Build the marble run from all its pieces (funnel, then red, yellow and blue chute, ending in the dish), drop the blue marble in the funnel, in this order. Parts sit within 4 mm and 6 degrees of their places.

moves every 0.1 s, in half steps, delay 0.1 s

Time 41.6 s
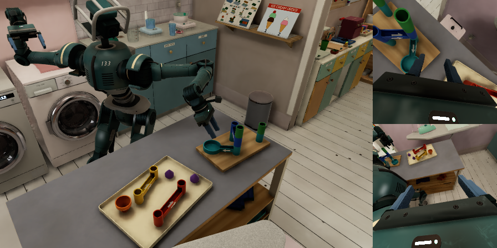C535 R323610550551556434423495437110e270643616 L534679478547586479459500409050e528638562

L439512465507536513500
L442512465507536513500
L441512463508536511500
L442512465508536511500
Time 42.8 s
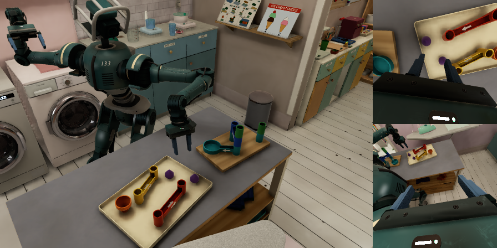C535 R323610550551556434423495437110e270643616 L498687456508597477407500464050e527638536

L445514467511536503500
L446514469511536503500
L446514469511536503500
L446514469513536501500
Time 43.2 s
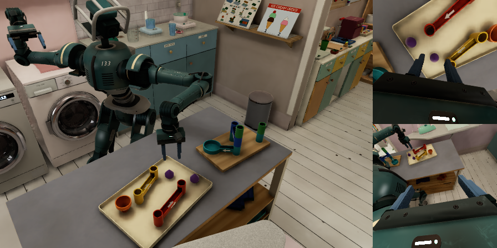C535 R323610550551556434423495437110e270643616 L487690449501599484401500490050e522639524

L445514470511536500500
L445514473511536500500
L445512473511536500500
L445512473511536497500
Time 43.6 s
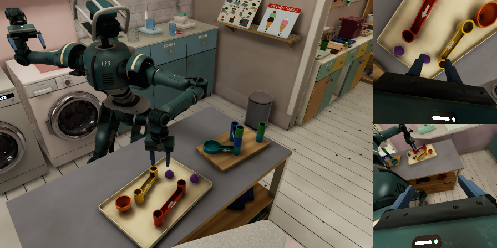C535 R323610550551556434423495437110e270643616 L475692443498600493401499516050e515640511

L442514470510532496500e456502439
L439514470508526497500e453498442
L448510473504516499500
L465508482
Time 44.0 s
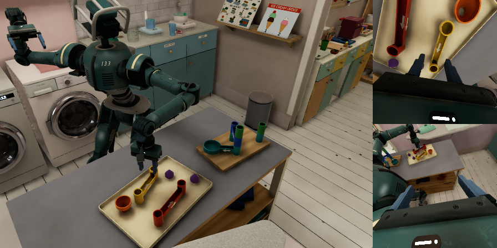C535 R323610550551556434423495437110e270643616 L463695438500600500406500534050e506641500

L482504490500502500500
hold
hold
hold
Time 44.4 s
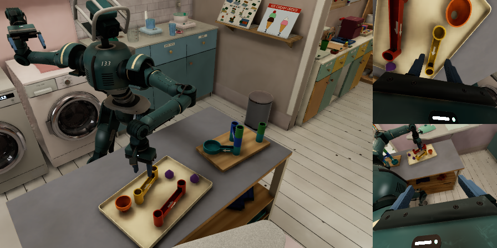C535 R323610550551556434423495437110e270643616 L461696436500600500406500535050e504641498

hold
L503524503
L504548507
L507570513
L506576514499500501500
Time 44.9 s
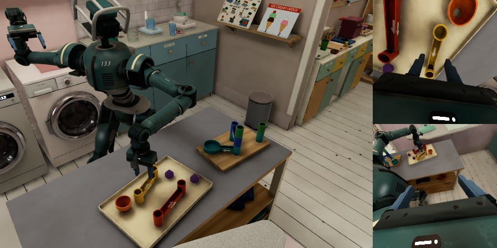C535 R323610550551556434423495437110e270643616 L461704438500600500406500535050e505643499

L504572513
L503562508
L501548504
L501534501500500500460
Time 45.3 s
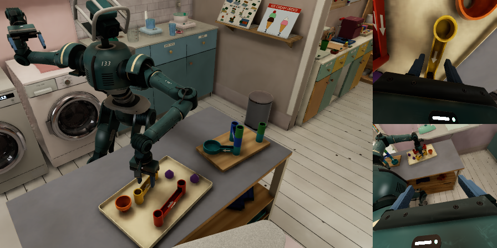C535 R323610550551556434423495437110e270643616 L462717439499600499406500535050e506646499

L500518500500500500460
L500508500500500500460
L500502500500500500462
hold
